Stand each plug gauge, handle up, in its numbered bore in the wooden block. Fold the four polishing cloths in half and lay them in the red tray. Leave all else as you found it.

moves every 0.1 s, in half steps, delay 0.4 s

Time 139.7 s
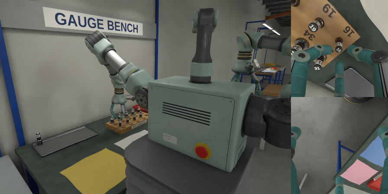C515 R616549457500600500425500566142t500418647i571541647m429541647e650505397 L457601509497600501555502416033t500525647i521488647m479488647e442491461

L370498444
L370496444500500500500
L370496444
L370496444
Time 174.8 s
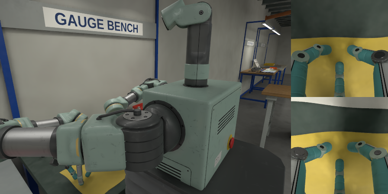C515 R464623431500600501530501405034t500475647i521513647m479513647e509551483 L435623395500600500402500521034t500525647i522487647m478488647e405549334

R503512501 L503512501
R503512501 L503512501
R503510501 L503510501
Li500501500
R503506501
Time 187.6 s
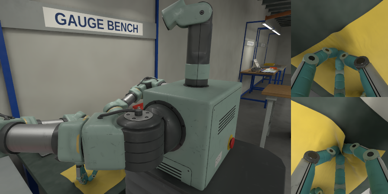C515 R465625427500600500574500433004t500492647i513507647m495505647e506548480 L439625395500600500426500567001t500502648i510495648m489494647e405547338

Ri472485479m526484477 Li496502497m509505498
Lt500490494i486508492m513507492
Lt500482488i475514483m523513483
Lt500474482i466519473m531518472
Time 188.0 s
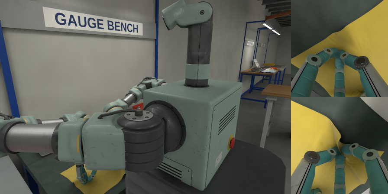C515 R465625426500600500574500433000t500494646i512506646m497503646e506549480 L439625395500600500426500567000t500503648i509495649m490495649e405547338

Lt500474482i467519472m532519472
Lm530519473
hold
hold
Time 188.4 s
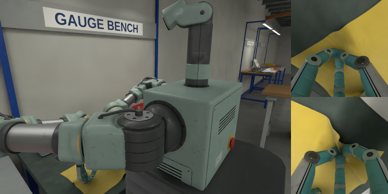C515 R465625426500600500574500433000t500494646i512506646m497503646e506549480 L439625396500600500426500567000t500503648i508496648m492495649e405547338

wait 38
R504500502
R507498503
R514498507
R521496510
R527494511
R529494512
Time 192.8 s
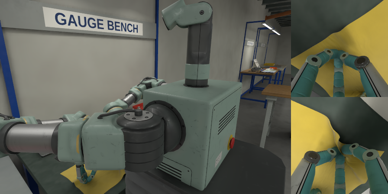C515 R465625426500600500574500433000t500494646i512506646m497503646e506549480 L439625396500600500426500567000t500502647i506495648m494494648e405547338

R529494515
R529494515
R525494512
R521494510 Li469520473
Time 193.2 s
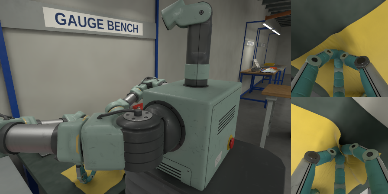C515 R466625427500600500574500433000t500494646i512506646m496503646e508549482 L439625396500600500426500567000t500502647i506495648m494494648e405547338

hold
hold
hold
hold
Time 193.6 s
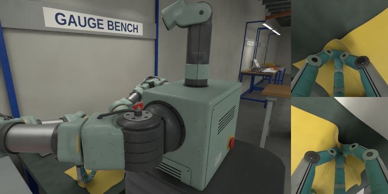C515 R471625429500600500574500433000t500494646i512506646m496503646e511548484 L439625396500600500426500567000t500502647i506495648m494495648e405547338

Rt500517489i477488484m521487482 Lt500481487i474517479m525516479
Rt500491500i500501497m496502498 Lt500509499i500502495m499501495
Rt500464503i528517502m471516503 Lt500541502i533483501m474486501
Rt500452501i534521502m459524503 Lt500551500i539478500m461478500
Rt500460500i536521501m462522502 Lt500546500i537478501m465480502
Rt500479497i520512498m474515498 Lt500538496i528483497m470483498
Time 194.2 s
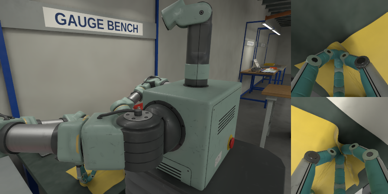C515 R472624430500600500574500433000t500494646i512506646m496503646e511548485 L439625396500600500426500567000t500502647i506495648m494495648e405547338

Rm487507498 Lt500528495i513492498m479488497
Lt500518496i505497499m483490496
Lt500498501m488493497
Lt500490503m499499500
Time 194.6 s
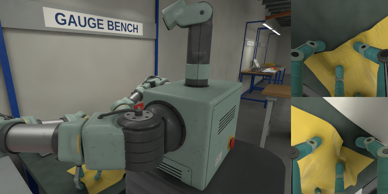C515 R472624430500600500574500433078t500449648i541524648m462522649e512548485 L440625395500600500426500567070t500543647i539478648m464479648e405547338

R503492498 L504492499t500489503m506503502
R502486499 L502486499m508505502
R502478499 L502476499
R503470501 L502470499t500499500
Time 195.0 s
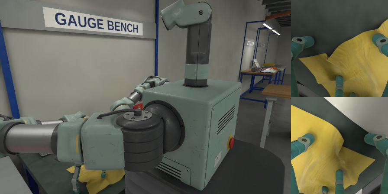C515 R472624430500600500574500433100t500442646i551529646m450529647e512548485 L439626396500600500426500567114t500570643i551471646m443467645e405548338

R503466501 L502464499
R504462502 L502462499
R504466502500502500500 L501464497
R503472505500506500500 L501468497500496500500
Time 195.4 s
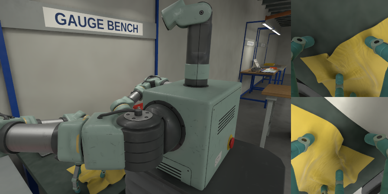C515 R472623430500600500574500433100t500442646i551529646m450529647e511547485 L439624396500600500426500567102t500559646i551471646m449470646e405547337

R503482505500514500500 L498476497500490500500
R503486505500522500500 L498482497500482500500
R502488503500532500500 L498486497500472500500
R504488502500538500500 L498488497500464500500
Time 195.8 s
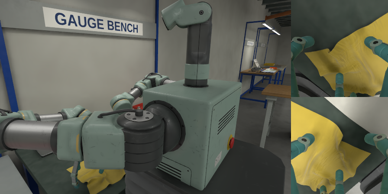C515 R472618430500600500574500433100t500442646i551529646m450529647e512543486 L439619395500600500426500567101t500558646i551471646m449471646e405543337

R505488504500544500500 L497488495500456500500
R506488506500546500500 L496488493500452500500
R504488507500548500500 L493488493500450500500
R504488507500548500500 L493488493500452500500
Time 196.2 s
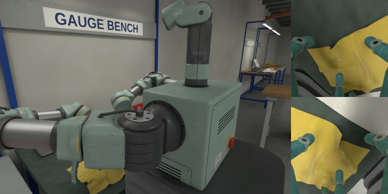C515 R472615431500600500567500426100t500442646i551529646m450529647e513542486 L438616395500600500420500561101t500558646i551471646m449471646e405542335

R503488508500548500500 L493488493500452500500
R505488508500550500500 L493488493500452500500
R505488508500548500500 L493488493500450500500
R505490508500548500500 L493488493498450501500
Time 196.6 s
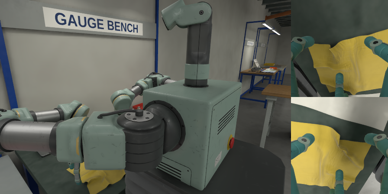C515 R473613432500600500547500412100t500442646i551529646m450529647e514543487 L437614394500600500408500539101t500558646i551471646m449471646e405543333

R505490508500548500500 L493488493498452501500
R505490508501548502500 L494488494500452500500
R505488508501548502500 L493488493500452500500
R505488508501548502500 L493488493500450500500
